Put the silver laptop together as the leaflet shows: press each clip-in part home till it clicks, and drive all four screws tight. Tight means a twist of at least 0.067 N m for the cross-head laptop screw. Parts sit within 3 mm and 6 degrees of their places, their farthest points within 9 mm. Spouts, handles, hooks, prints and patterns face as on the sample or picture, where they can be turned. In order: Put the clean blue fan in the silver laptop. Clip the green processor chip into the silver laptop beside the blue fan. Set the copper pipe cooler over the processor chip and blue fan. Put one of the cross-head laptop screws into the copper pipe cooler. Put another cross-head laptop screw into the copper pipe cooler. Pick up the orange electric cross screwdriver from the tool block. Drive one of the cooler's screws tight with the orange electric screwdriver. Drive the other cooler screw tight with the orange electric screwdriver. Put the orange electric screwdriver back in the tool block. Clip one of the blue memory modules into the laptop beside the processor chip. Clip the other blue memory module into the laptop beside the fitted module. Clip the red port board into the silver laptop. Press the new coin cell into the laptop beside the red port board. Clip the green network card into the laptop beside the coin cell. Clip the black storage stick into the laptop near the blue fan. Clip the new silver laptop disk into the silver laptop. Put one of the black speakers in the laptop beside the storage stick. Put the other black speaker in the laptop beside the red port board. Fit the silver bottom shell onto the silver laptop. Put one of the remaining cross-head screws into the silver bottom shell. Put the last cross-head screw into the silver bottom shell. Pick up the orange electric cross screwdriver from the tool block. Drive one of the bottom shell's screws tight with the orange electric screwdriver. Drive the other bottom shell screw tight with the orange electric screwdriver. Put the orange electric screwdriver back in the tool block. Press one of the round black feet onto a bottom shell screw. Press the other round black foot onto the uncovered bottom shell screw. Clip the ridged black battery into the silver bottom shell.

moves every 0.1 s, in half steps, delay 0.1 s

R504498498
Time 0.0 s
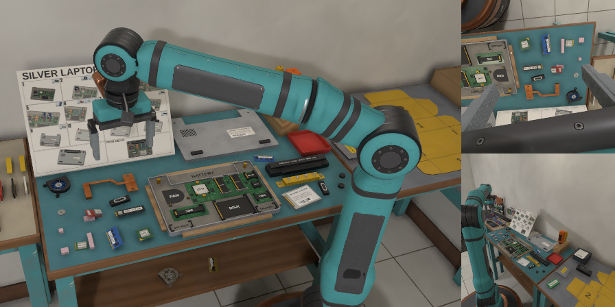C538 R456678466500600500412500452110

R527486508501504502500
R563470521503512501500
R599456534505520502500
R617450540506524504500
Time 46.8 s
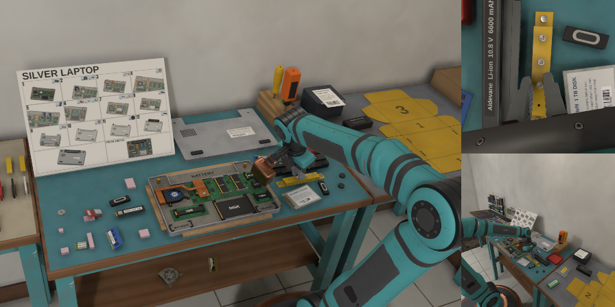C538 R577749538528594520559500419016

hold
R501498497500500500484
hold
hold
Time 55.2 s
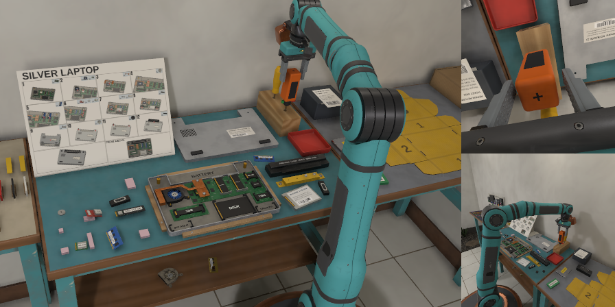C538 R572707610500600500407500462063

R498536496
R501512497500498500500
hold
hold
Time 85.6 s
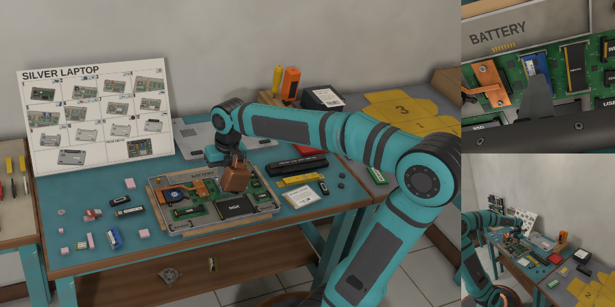C538 R517746522500600500593500536000

R502504499
R502514499
R502534499
R501548497
R501546497
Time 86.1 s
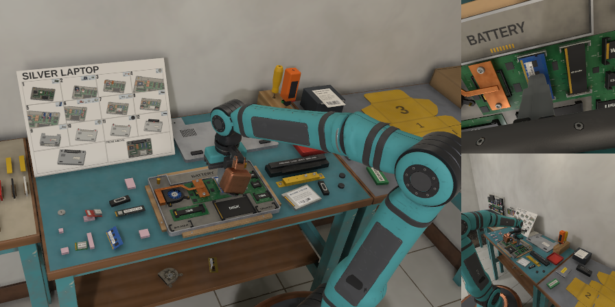C538 R517747522500600500593500536000

R501546497
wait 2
R501522497
R501498497
R501468497
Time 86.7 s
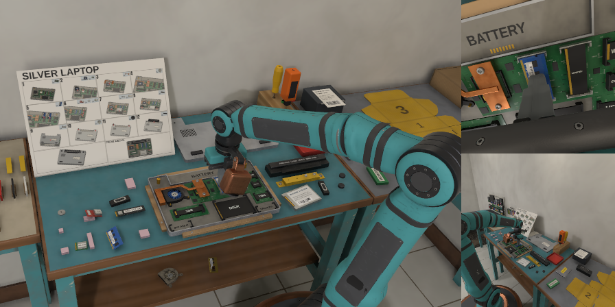C538 R517748523500600500593500536000

R495444493500504500500
R464440472508520503500
R429458445514540503540
R401480425519556503540
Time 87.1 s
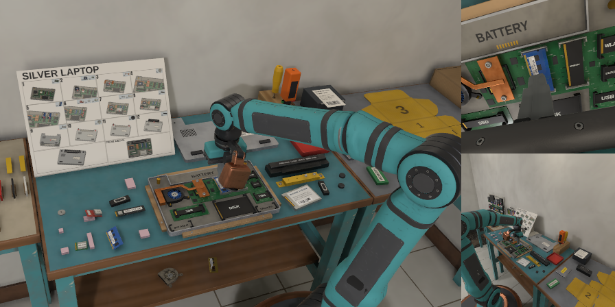C538 R514740520500600502595500531000

R390488419520562502540
R387490417522564501540
R389490417522564500533
R390492414521564498500
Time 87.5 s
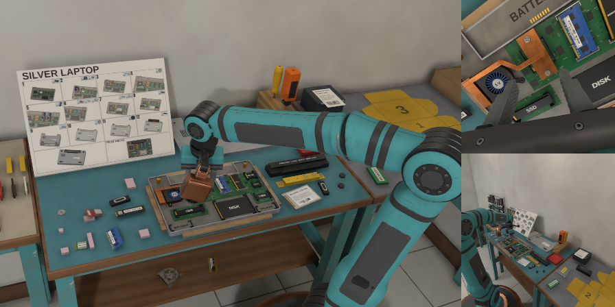C538 R498739509502599512600498500065

R390492414520564496500
R392496413519564494500
R392498413518564492500
R394500413517564489500
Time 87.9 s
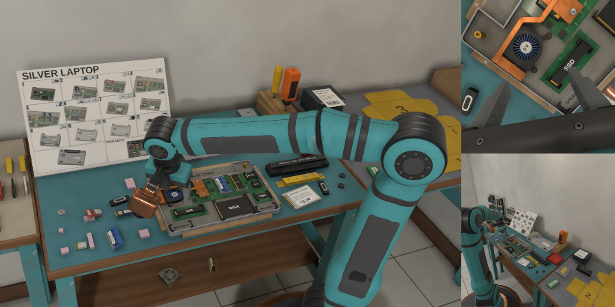C538 R480738495511597522593498463077

R394504413516564487500
R395508412513564486500
R396514414513562486500
R400522412511562485500
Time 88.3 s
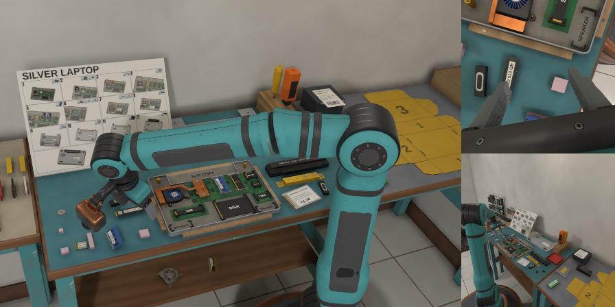C538 R461738481527593525573497432077

R407530418511558485500
R436524440506542489500
R467512468
R493500490
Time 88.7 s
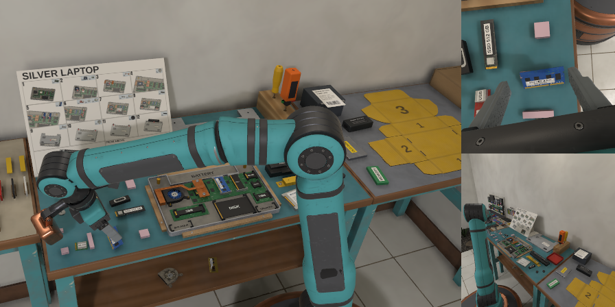C538 R445743467543588519546497411077

hold
R502498499500500500500
hold
R507508501499500503500
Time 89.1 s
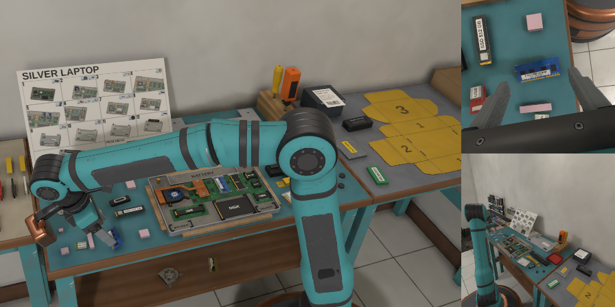C538 R444743466544588517543496410077

R516524506495500509500
R523536508494500511500
R523536508
R517528504
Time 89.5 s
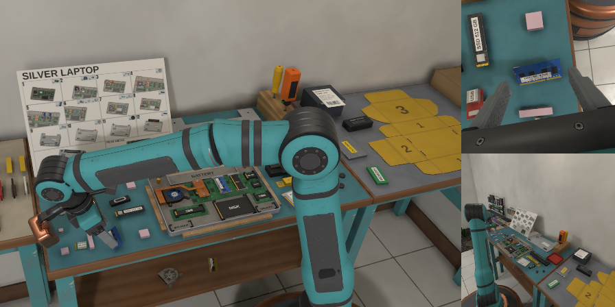C538 R446747467541590516543496410077

R510518502
R507508501
R504502500
hold
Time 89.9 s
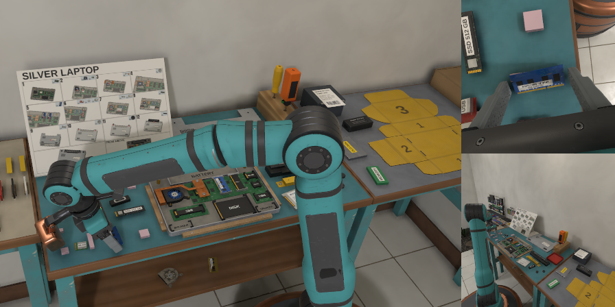C538 R448751468540591515543496410077

hold
R502498499500500500475
hold
hold
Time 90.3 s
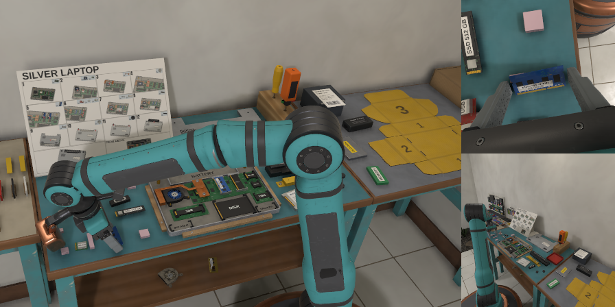C538 R447751468539591515543496410067

hold
R505488496
R505474496
R517464510498502505500
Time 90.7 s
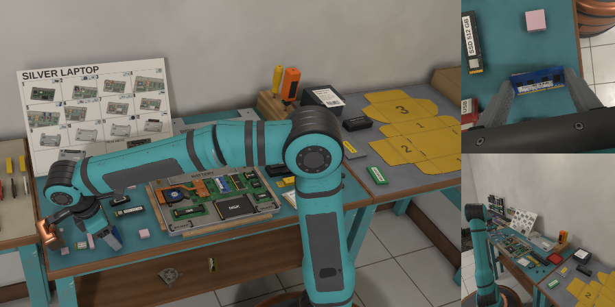C538 R447751468539591515544496410067

R539464540497500512500
R559476573494500518500
R571488591491500521500
R566496600492500523500
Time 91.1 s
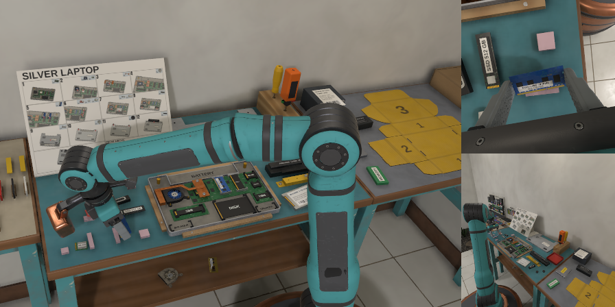C538 R454746475533593513543497410067

R555498605491500525500
R533498610491500525500
R510498615491500525500
R484500617491500525500
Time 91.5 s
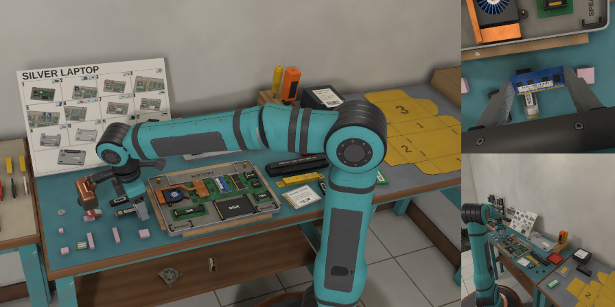C538 R462746493520598507543498410067

R462500616493500525500
R451510610492500523500
R447526601494500522500
R457534579494500518500
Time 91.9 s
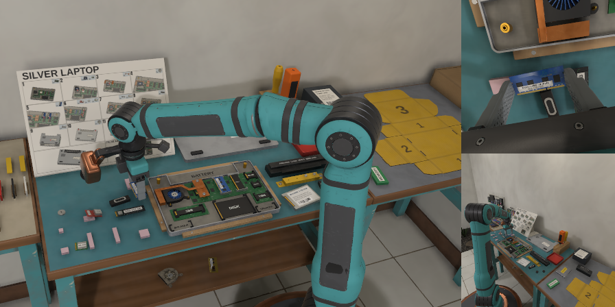C538 R456747512506600502544499410067

R476534547
R491522519
hold
hold
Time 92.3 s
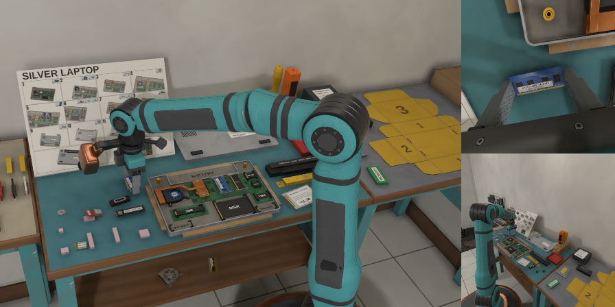C538 R452751520500600499544499410067

hold
R502512499502500499511
hold
hold
hold
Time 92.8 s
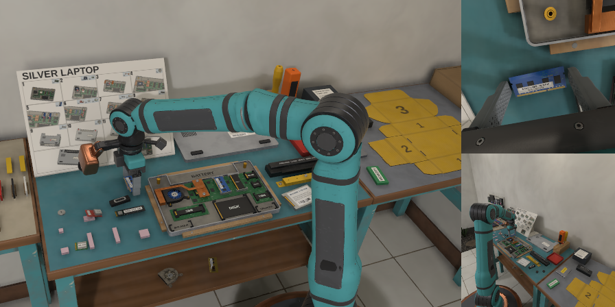C538 R452753520500600499544499410078

R504496498
R504480498
R504462498500504500500
R501448497500528500500
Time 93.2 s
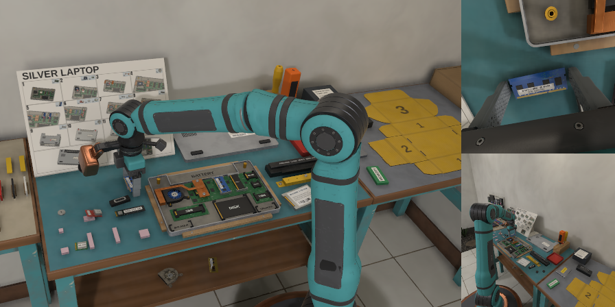C538 R452753520500600500544500410078

R503450497500556500462
R501460497500580500500
R502468499500588500500
R502474499500590500500
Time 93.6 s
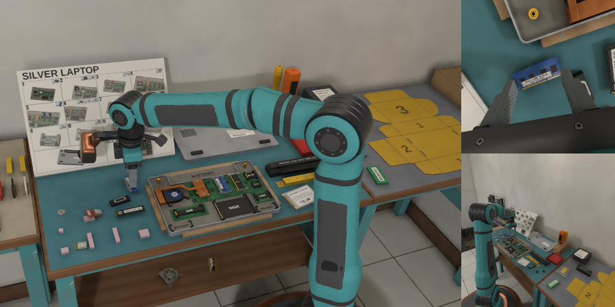C538 R452745520500600500520500402048

R502480499500590500500
R504486498500590500500
R502492499500590500500
R502496499500588500500
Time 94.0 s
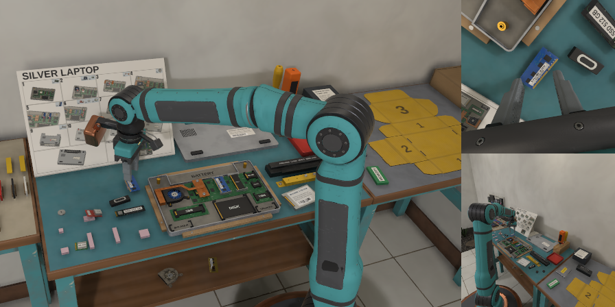C538 R452742520500600499462500408040

R502498499502588499500
R502502499502588499500
R504502498502584499500
R502502499500560500500
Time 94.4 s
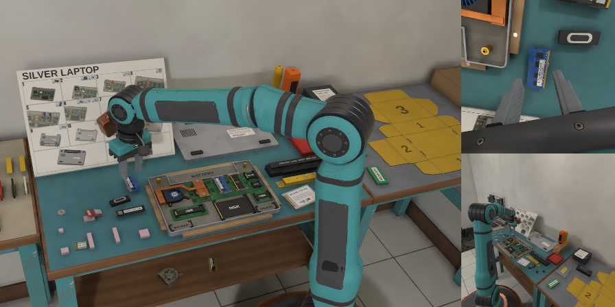C538 R452742520500600500425500434040

R502500499500532500500
hold
hold
hold
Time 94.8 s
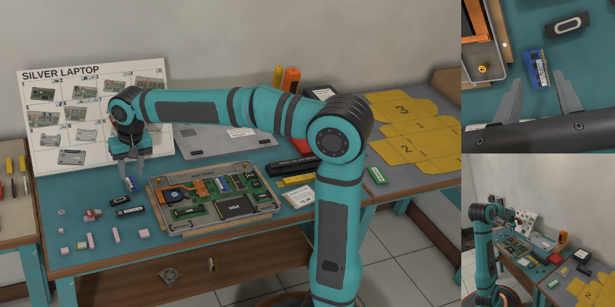C538 R451742520500600500410500456040

hold
hold
R504496500
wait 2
R504498498
hold
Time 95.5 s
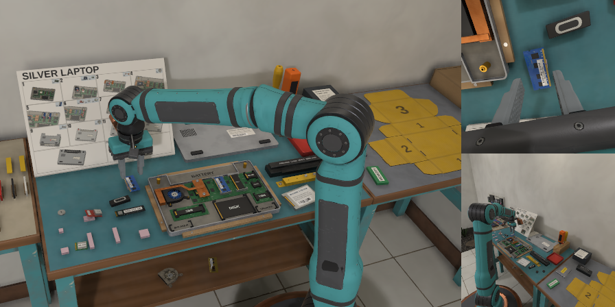C538 R452742520501600500410500456040

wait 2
R502528499501502502500
R502554499
R502558499
R502536499500500500500
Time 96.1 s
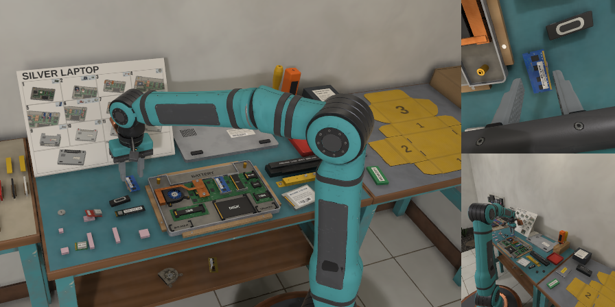C538 R452748520500600500410500456040

hold
hold
hold
R502496499500500500474
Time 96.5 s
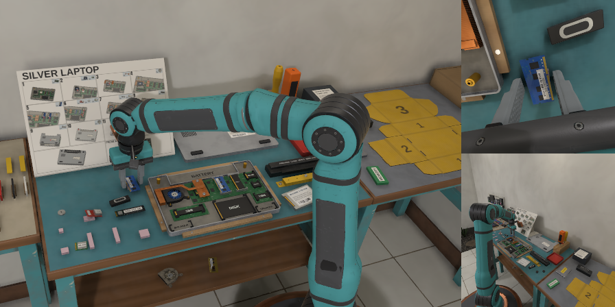C538 R452751520500600500410500456040

hold
hold
hold
R504476500
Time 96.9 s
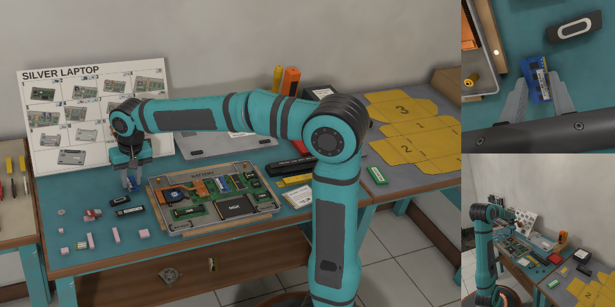C538 R451751520500600500410500456029

R504442500
R528424504
R568438506500502500500
R606464509
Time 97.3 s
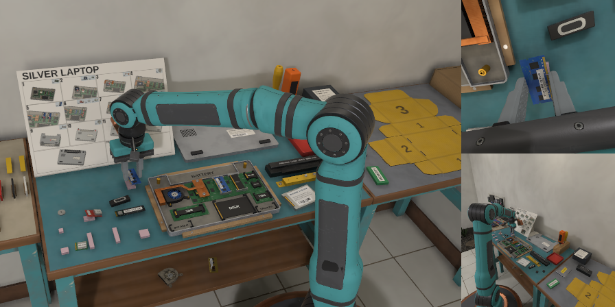C538 R453743520500600500410500456029

R628482511500504500500
R635490510500504500500
R635492512500504500500
R635492512500504500500
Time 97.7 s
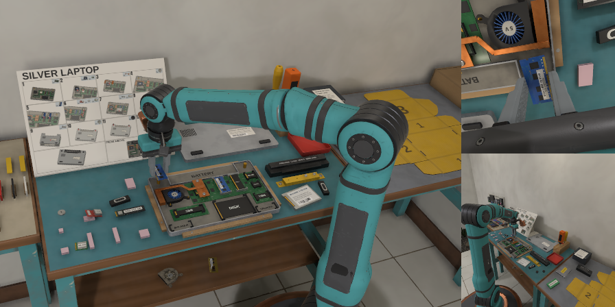C538 R474740522500600500409500458029

R635494512502504499500
R635496510502504499500
R635500510501504497500
R633504511499504498500
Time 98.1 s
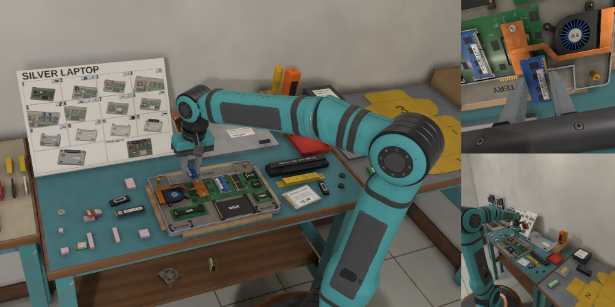C538 R499739524499600500408499461029

R634510513499504498500
R631518512502504499500
R631526512502504499500
R608526509
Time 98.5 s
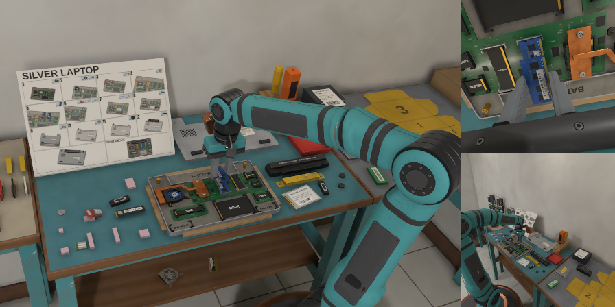C538 R518741526499600499407499463029

R568518506
hold
hold
hold
